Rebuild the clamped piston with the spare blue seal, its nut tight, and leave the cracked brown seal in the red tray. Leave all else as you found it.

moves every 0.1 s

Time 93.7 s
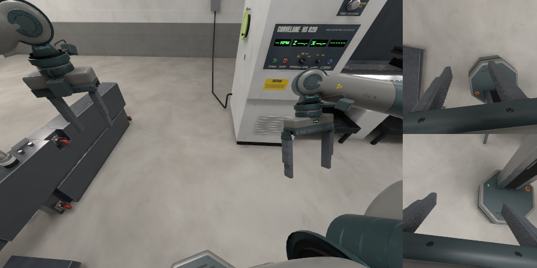C543 R585599313513584447403500476128e650546305 L417576338500600500595500530072e360521276 E483543

hold
hold
hold
B500499503
B501498510
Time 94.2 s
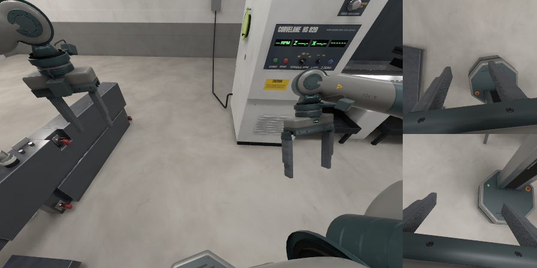C543 R585599313513584447403500476128e650546305 L417576338500600500595500530072e360521276 E483543

B502496519
B503495527
B504493535
B504491543
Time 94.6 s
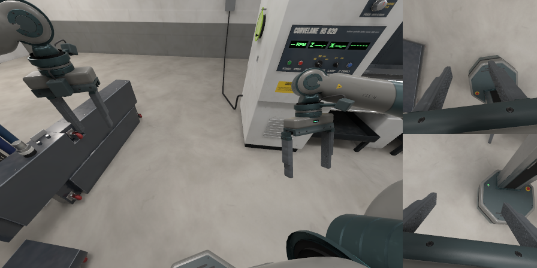C543 R585599313513584447403500476128e651546303 L417576338500600500595500530072e360522278 E483543

B505490551
B506489557
B507487563
B507486569
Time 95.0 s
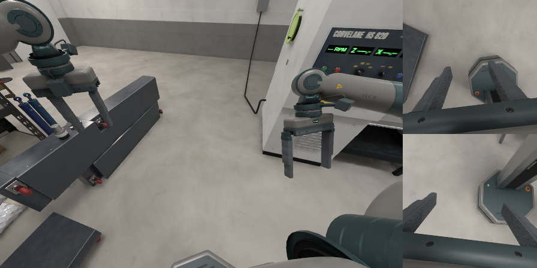C543 R585599313513584447403500476128e651546301 L417576338500600500595500530072e361521279 E483543

B508485575
B509485579
B509484582
B509484585
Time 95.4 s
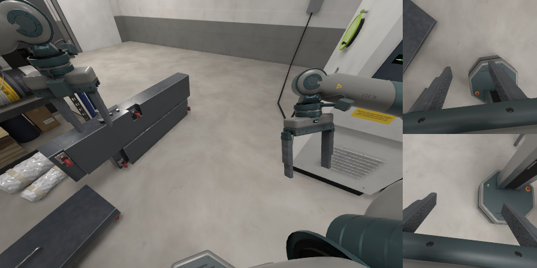C543 R585599313513583447403500476128e651546300 L417576338500600500595500530072e361522280 E483543

B509483587
B510483588
B510482588
B510483588
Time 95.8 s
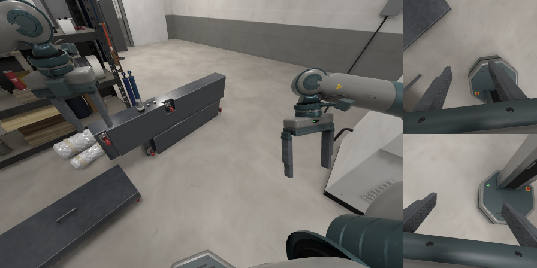C543 R585599313513583447403500476128e651546300 L417576338500600500595500530072e361522280 E483543

B509483587
B509484584
B509484581
B508485578
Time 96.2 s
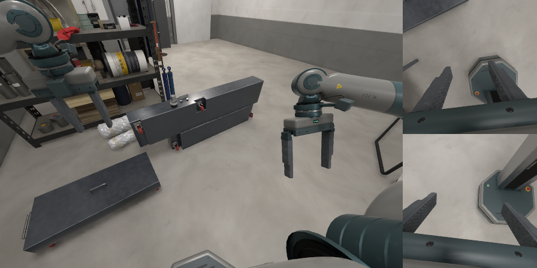C543 R585599313513583447403500476128e651546301 L417576338500600500595500530072e361522279 E483543

B508485574
B507486568
B507488562
B506489555
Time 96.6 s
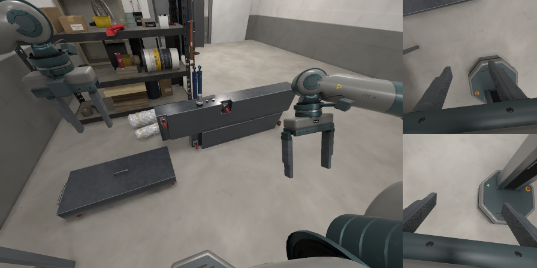C543 R585599312513583447403500476128e651546302 L417576338500600500595500530072e360521278 E483543

B505490549
B504492541
B503494534
B502495525
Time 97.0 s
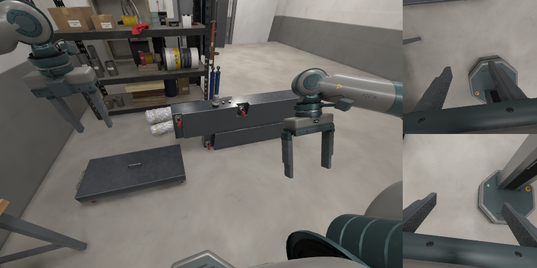C543 R585599312513583447403500476128e650546304 L417576338500600500595500530072e360521277 E483543

B501496517
B501498508
hold
hold
hold
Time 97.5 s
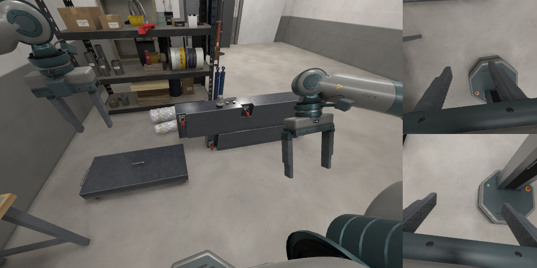C543 R585599312513584447403500476128e650546305 L417576338500600500595500530072e360521276 E483543

hold
B497500500
B490500500
B479500500
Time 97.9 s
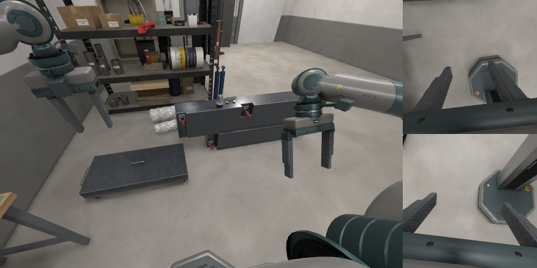C543 R586600312514583446403500476128e650546305 L417576337500600499595500530072e360521275 E483543

B469500500
B460500501
B452500501
B444500501
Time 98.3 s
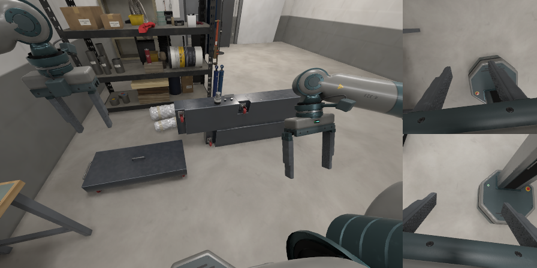C543 R586599312513584447403500476128e649546307 L417575337500600500595500530072e359521278 E483543

B438500500
B433500500
B430500501
B428500501
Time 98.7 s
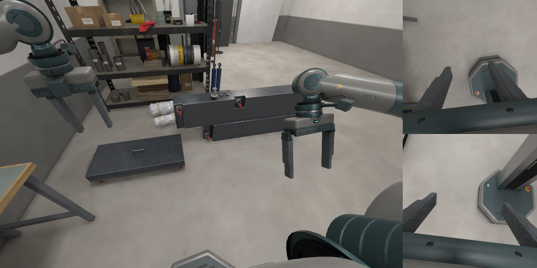C543 R586599312513584447403500476128e649546308 L417575337500600500595500530072e359521279 E483543

B427500501
B427500500
B430500501
B434500501
